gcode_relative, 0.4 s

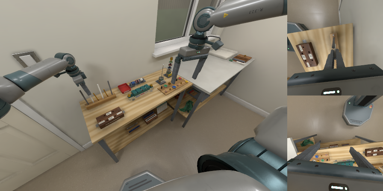R 478 -385 324, 0 0 -100, 0 100 0, 128. L 760 187 144, 2 -9 -100, 96 28 0, 9. Camera 133 -28 628, 68 -23 -70, -33 -94 0

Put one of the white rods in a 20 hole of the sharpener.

T2 G91 G1 X-0.7 Y0.1 Z32.0 A0.0 B0.0 C0.0 S0.0
